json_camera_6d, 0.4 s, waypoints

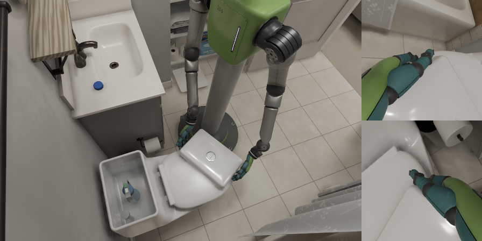R 49 157 1361, 31 95 -4, -73 26 63, 12, tips 69 88 87, 28 110 120, 7 120 126, -20 117 119, -43 92 105. L 300 278 1304, -93 17 33, -20 -98 -6, 14, tips 69 -87 86, 30 -116 117, 2 -117 127, -18 -111 121, -41 -95 104. Camera 1364, 3 -47 -88
{"right": {"position": [0.049, 0.157, 1.361], "rotation": [-0.609, 0.162, -0.776, -0.732, 0.263, 0.629], "gripper": 0.012, "thumb": [0.069, 0.088, 0.087], "index": [0.028, 0.110, 0.120], "middle": [0.007, 0.120, 0.126], "ring": [-0.020, 0.117, 0.119], "little": [-0.043, 0.092, 0.105]}, "left": {"position": [0.300, 0.278, 1.304], "rotation": [-0.314, 0.121, -0.942, -0.203, -0.977, -0.058], "gripper": 0.014, "thumb": [0.069, -0.087, 0.086], "index": [0.030, -0.116, 0.117], "middle": [0.002, -0.117, 0.127], "ring": [-0.018, -0.111, 0.121], "little": [-0.041, -0.095, 0.104]}}

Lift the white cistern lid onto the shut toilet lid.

{"right": {"position": [0.040, 0.139, 1.342], "rotation": [-0.577, 0.192, -0.794, -0.748, 0.267, 0.608], "gripper": 0.014, "thumb": [0.068, 0.088, 0.086], "index": [0.028, 0.112, 0.119], "middle": [0.006, 0.124, 0.124], "ring": [-0.020, 0.117, 0.118], "little": [-0.040, 0.095, 0.104]}, "left": {"position": [0.315, 0.278, 1.291], "rotation": [-0.319, 0.134, -0.938, -0.190, -0.979, -0.075], "gripper": 0.012, "thumb": [0.069, -0.087, 0.086], "index": [0.030, -0.116, 0.117], "middle": [-0.001, -0.113, 0.128], "ring": [-0.019, -0.116, 0.119], "little": [-0.043, -0.099, 0.102]}}
